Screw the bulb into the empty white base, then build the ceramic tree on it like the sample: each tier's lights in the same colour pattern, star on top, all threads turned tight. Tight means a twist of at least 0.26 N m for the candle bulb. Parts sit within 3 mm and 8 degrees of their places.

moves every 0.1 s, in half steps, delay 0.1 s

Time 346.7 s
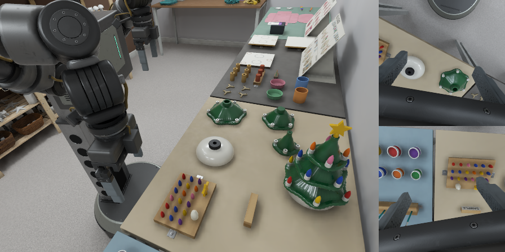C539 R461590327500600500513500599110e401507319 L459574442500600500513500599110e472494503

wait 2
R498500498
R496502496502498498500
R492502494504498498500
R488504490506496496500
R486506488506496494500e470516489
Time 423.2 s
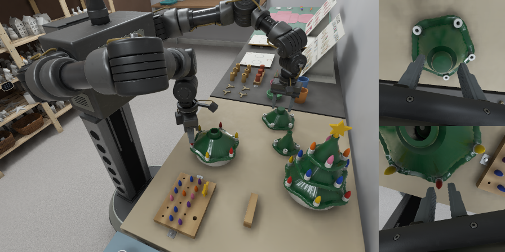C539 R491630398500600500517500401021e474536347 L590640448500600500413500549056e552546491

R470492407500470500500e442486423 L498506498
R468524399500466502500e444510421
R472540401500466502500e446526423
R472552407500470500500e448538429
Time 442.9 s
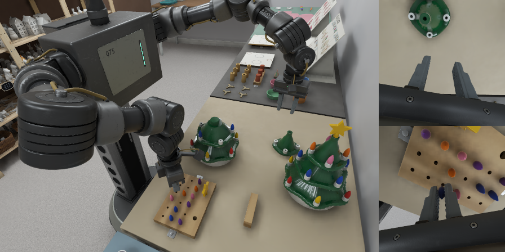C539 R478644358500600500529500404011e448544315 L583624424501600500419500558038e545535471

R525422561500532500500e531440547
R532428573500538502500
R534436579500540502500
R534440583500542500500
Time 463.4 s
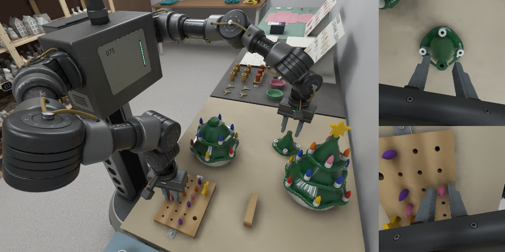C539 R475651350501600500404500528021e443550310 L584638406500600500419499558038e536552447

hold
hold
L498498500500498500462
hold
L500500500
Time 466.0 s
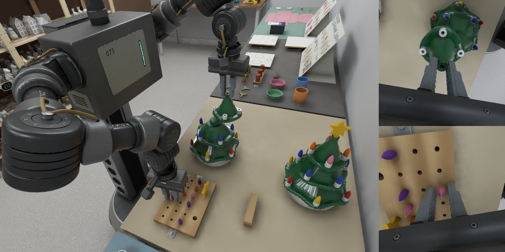C539 R475651350501600500404500528021e443550310 L521590404501600499412501547016e527505465

L472520499
L490512500
hold
hold
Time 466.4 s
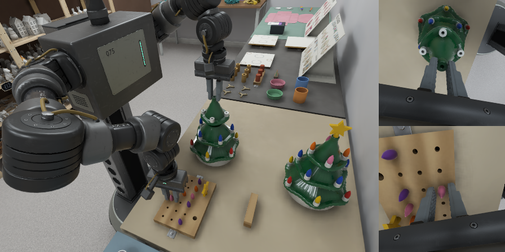C539 R475651350501600500404500528021e443550310 L514593404500600500411500545016e526506463

hold
hold
L500508500
L500518500
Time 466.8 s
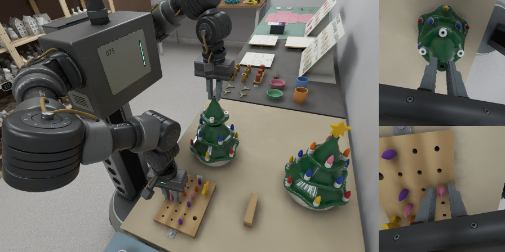C539 R475651350501600500404500528021e443550310 L513592404500600500411500545016e526506463

L500526500
L500526500
L500522500
L500516500
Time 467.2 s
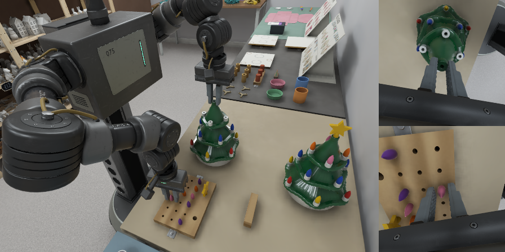C539 R475651350501600500404500528021e443550310 L513597404500600500411500546015e528509461

hold
hold
hold
R500500500500500500488 L500504502500500500524
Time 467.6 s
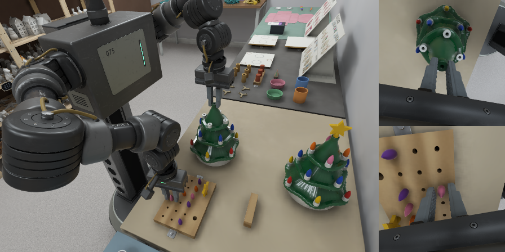C539 R475651351501600500404501528021e443550310 L513599404500600500411500545015e529510461

hold
hold
L500500500
R500496500 L500496500
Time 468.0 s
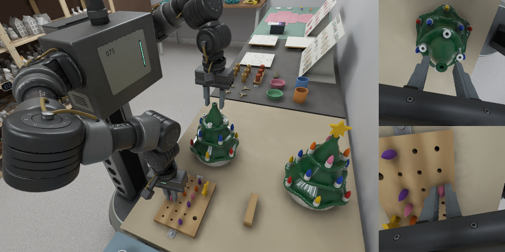C539 R475651351501600500404500528011e443550310 L514599404500600500411500545039e529511461

R500482502500500500497 L500480502
R502460506 L504464508500498500500
R512434520 L521456536500486500500
R525418533500502500500 L537462567500474500500
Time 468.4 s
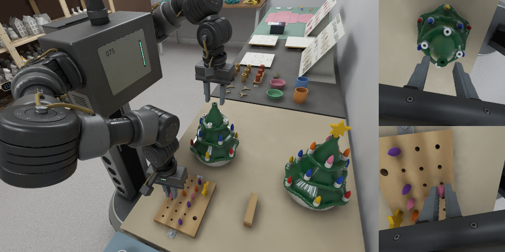C539 R475646351501600500404501528011e442547310 L514595405500600500410500544039e528508463

R535410547500504502500e527428535 L552472591500466500500
R539412555500506502500e533428545 L558478597500464500500e524486601
R539416557500506502500e533432549 L556484595500464500500e510476602
R539418559500506500500 L552486593500464500500e506480600
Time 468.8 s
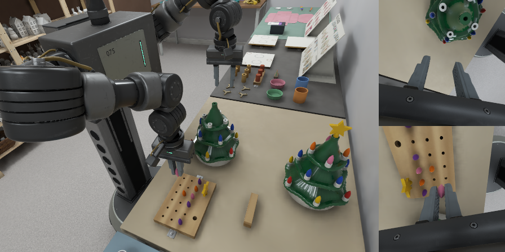C539 R483626362500600500405500532011e448530319 L526589425500600499402500519039e533504485

R541418559500506500500 L552488593500464500500e510492600
R543420563500506500500 L554492595500462500500e512506598
R547422565500506500500 L558494597502462500500e508510594
R547426567500506500500 L558498597502464500500e498504588
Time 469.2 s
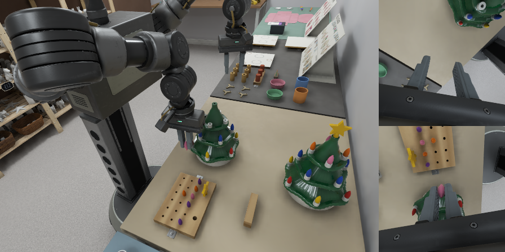C539 R491611373500600500406500535011e453521328 L535587442500600499400500496039e535503501

R548430569500506500500 L552502589500466500500e490498580
R548432569500506500500 L544506577500470500500e491504568
R550436573500506500500 L531510555502478500500
R554440575500508500500e522454590 L521514536502486500500
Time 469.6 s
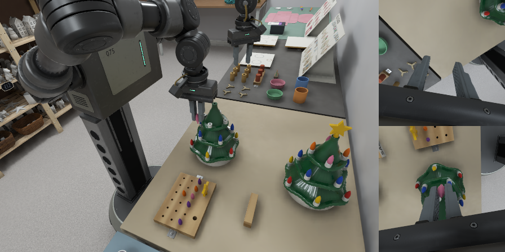C539 R501597387500600500408500539011e459512342 L546588459500600499404500473039e534504518

R556452577502508500500e522458598 L510510516
R558462579500508500500
R556494581500506500500
R552528575500506500500
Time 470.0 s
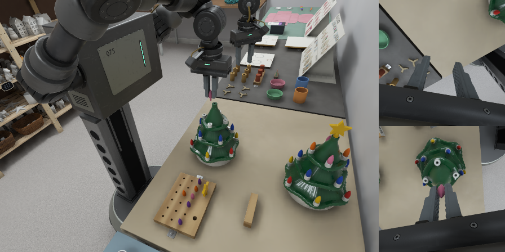C539 R512588404499600500410500544011e464504361 L548589462500600500405500469039e535506522

R535562551
R521576528502504498500
R506566506502502498500
R500546500
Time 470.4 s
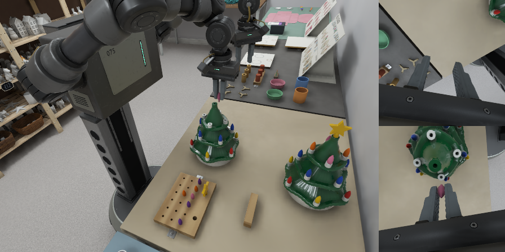C539 R519600413499600500412499547011e473512372 L548590462500600500405500469039e534506521

R498522500
R498508502
hold
hold
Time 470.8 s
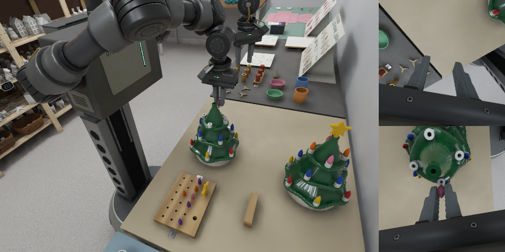C539 R519604413500600501412499547011e475516371 L548589462500600500405500469039e534506521

R500510498 L500500498
R500520500
R500526500
R502524500e506510504
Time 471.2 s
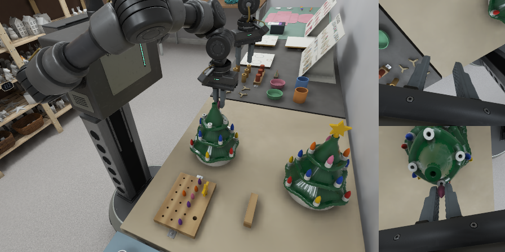C539 R519607413500600501412499547011e476519371 L548589462500600500405500469039e534506521

R500520500
R500514500
hold
R500502498
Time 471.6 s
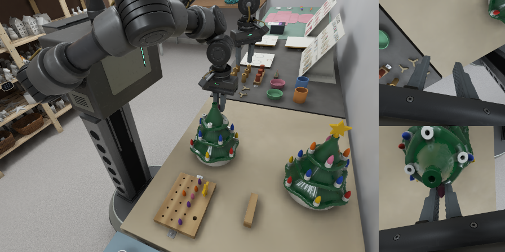C539 R519611413500600501412499547011e477520371 L548589462500600500405500469039e534506521

hold
hold
R500500500500500500510
hold
hold
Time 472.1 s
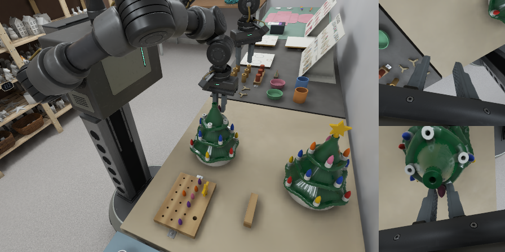C539 R519611413500600501412499547021e477520371 L548589462500600500405500469039e534506521

hold
R500496500
R498480500
R498458500
R496430494500494500500
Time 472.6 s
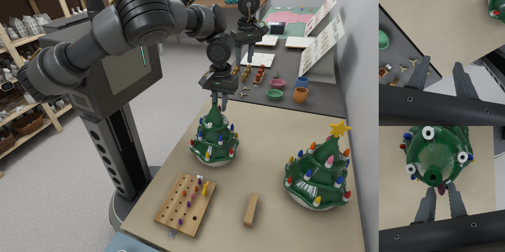C539 R519607413500600501412499547021e476518371 L548589462500600500405500469039e534506521

R494414484500482500500
R483420460500454500500
R473442437500428500500e449440461
R464478419500410500500e449454445
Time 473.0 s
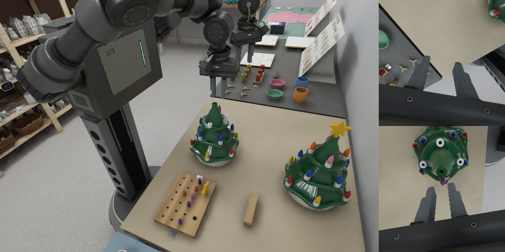C539 R517593408500600501404500526021e470509369 L548589462500600500405500469039e535506521

R462506413500404500500
R462528411500402500500
R464540413500400500500
R462552415500402500500
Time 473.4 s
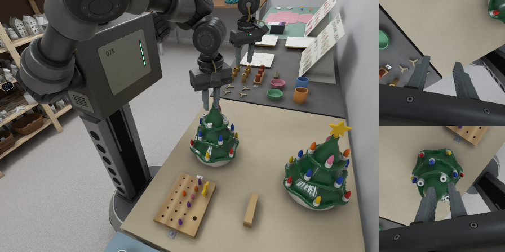C539 R509594390500600500408500461021e461502357 L548589462500600500405500469039e535506521

R462560417500404500500e475510445
R464564419500408500500e479514450
R466568425500412500500e485524450
R468574429500414500500e491550434
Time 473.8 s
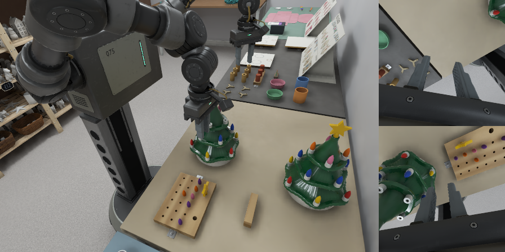C539 R501609372500600500459500409021e455506343 L548589462500600500405500469039e535506521

R470580431500418500500e492572422
R473584433500426500500e492582424
R473588439500430500500e491584432
R477590448500438498500e493590440
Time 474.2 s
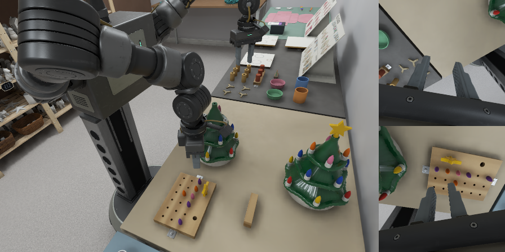C539 R496623359499600501505501400021e454518331 L548589462500600500405500469039e535506521

R481592456498448498500e495590450
R485594468498464498500e501590464
R492590480500478500500e506580478
R496566492500490500500e508558490
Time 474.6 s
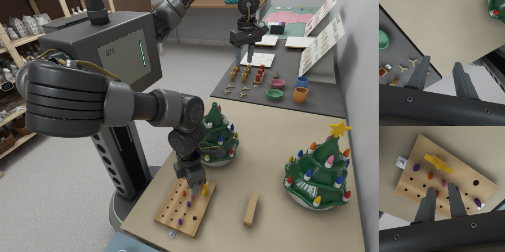C539 R492643351500600500537500407021e453536320 L548589462500600500405500469039e535506521

R498544498
R500520500
R500506500500500500500
hold
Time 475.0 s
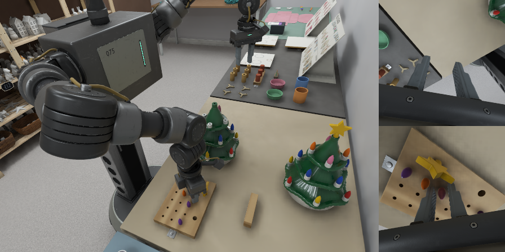C539 R492651351500600500540500408021e454545319 L548589462500600500405500469039e535506521

hold
R500500500500500500488
hold
hold
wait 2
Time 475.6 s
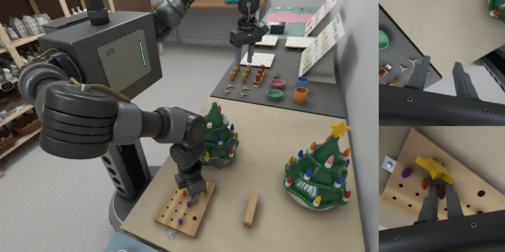C539 R492651351500600500540500408011e454545319 L548589462500600500405500469039e535506521

hold
R500496500500500500497
R500480502500502500500
R502460506500508500500
R506436520500532500500
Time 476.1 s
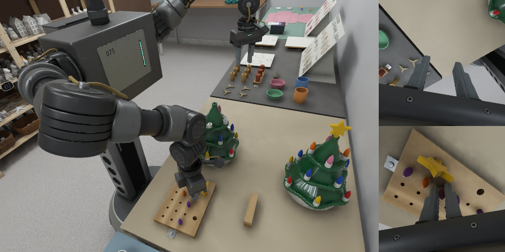C539 R492648351500600500539500408011e454544319 L548589462500600500405500469039e535506521

R513422538500560500500
R519418552500584500500
R521426558500594500500e521458536
R523430562500598500500
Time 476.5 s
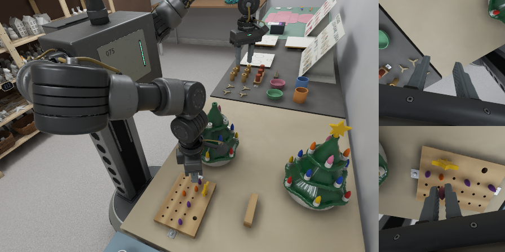C539 R495633359500600500495500400011e454536322 L548589462500600500405500469039e535506521

R523434562500600500500
R523440562500600500500
R523442560500600500500
R523446562500600502500e523460552
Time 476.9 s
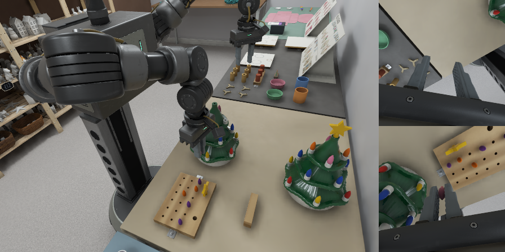C539 R500620371501600500432500427011e459529329 L548589462500600500405500469039e535506521

R521448562500600502500e521452558
R523450562500600500500e521462554
R521452562500600500500e517462554
R521460558500596500500e515466554
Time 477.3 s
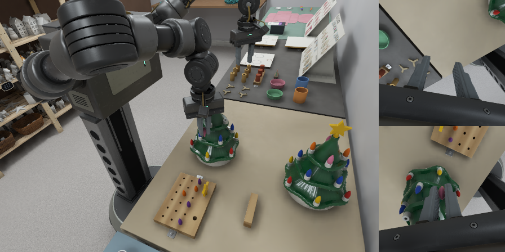C539 R504609384500600500401500488011e464521340 L548589462500600500405500469039e535506521

R519468552500586500500e515480546
R515480540502566500500
R511494524500546500500
R504502512500524500500
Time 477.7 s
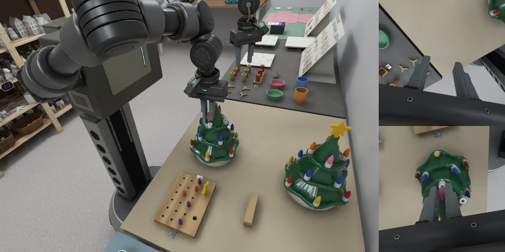C539 R508603394500600500409500541011e467517349 L548589462500600500405500469039e535506521

hold
hold
hold
R502508500
R502518500
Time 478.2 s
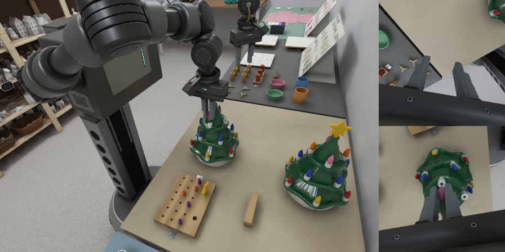C539 R508604394500600500412500548011e468517351 L548589462500600500405500469039e534506521

R502526500
R500526500
R500522500
R500514500
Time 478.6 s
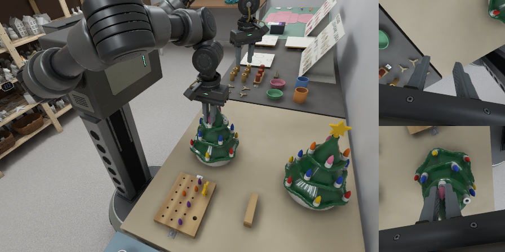C539 R509608394500600500412500547011e469520350 L548589462500600500405500469039e534506521

R500508502
hold
hold
hold
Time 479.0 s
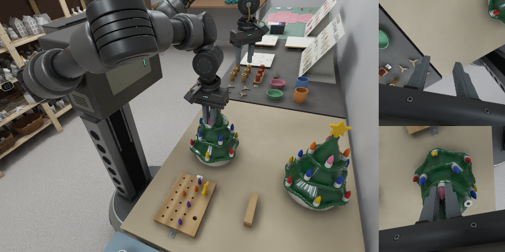C539 R509610395500600500412500547011e470522350 L548589462500600500405500469039e534506521

R498498500500500500510
hold
hold
hold
R500490498
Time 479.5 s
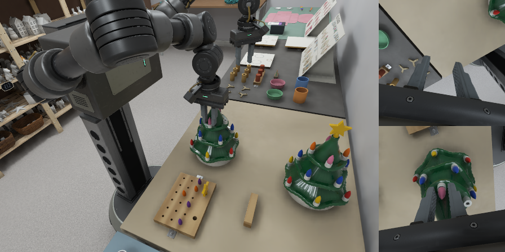C539 R509610395500600500412500547021e470522350 L548589462500600500405500469039e534506521

R500470498
R490464482500490500500
R471480455500472500500
R458512431500460500500e459494437
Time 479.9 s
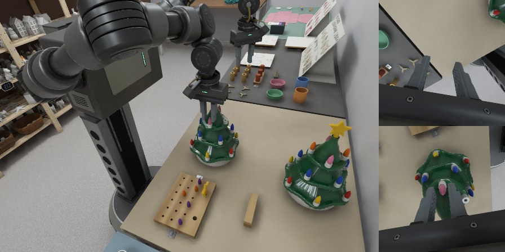C539 R507605392500600500410500543021e468519350 L548589462500600500405500469039e535506521

R454544421500456500500e460514429
R454566421502456500500e466532431
R456578425500456500500
R458580431500458500500
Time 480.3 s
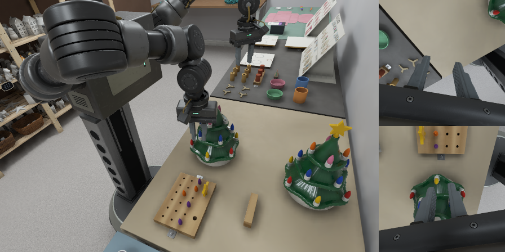C539 R498614377500600501401500514021e460521336 L548589462500600500405500469039e535506521

R459582433500460500500
R461584435500462500500
R461586437500462500500
R465586443500466500500e477554460
